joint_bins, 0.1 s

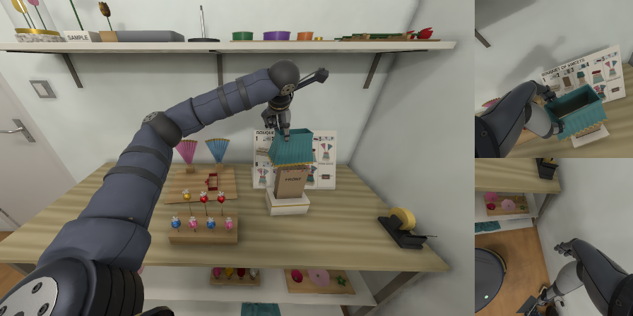R joints -49 83 63 131 86 -96 50, 331 -380 166, -41 11 -91, 88 -24 -42, 96, tips 15 -12 123, 21 106 124, 4 106 125, -13 107 122, -28 104 102. L joints 107 38 -79 89 65 -97 92, 634 206 353, 19 -21 -96, -75 -66 -1, 41, tips 15 -17 124, 24 -73 125, 7 -73 125, -10 -42 56, -22 -42 51. Torso joints 634. Base. Head 34 32. Camera 125 50 568, 70 48 -52, 56 -83 0

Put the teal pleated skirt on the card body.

128 128 128 128 128 128 128 255 128 128 128 128 128 128 128 128 128 128 128 128 128 128 128 128 124 127 125 127 128 125 71 128 128 128 128 128 128 128 128 128 128 128 128 128 128 128 128 128 128 128 128 128
